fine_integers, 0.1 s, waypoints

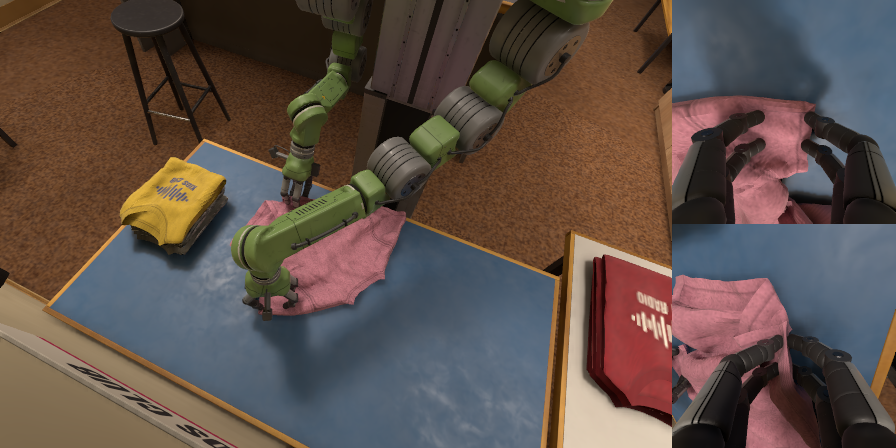R 287 -190 850, 34 0 -94, -94 0 -34, 0, tips 18 -6 148, 18 10 147, -18 6 148, -18 -10 147. L 554 -110 836, 1 0 -100, 47 -88 0, 43, tips 18 30 146, 18 -30 147, -18 -30 146, -18 29 146. Base. Camera 763 94 1615, -51 -17 -85, -40 91 6
28734,-18983,85010,-20296,20309,-3567,7,1806,-619,14777,1842,988,14746,-1842,600,14756,-1842,-1047,14726,55408,-10975,83628,30469,7633,135,4334,1832,2976,14645,1842,-2958,14655,-1842,-2975,14640,-1842,2906,14648,0,0,0

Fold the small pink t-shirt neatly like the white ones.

28702,-18919,85102,-20383,20409,-3505,0,1829,2404,12875,1842,-3156,11966,-1842,-3378,11887,-1842,2834,12079,55332,-10901,83321,30477,7481,-4,2249,1832,1976,14345,1842,-1458,14255,-1842,-1475,14240,-1842,1406,14248,20,-1,1
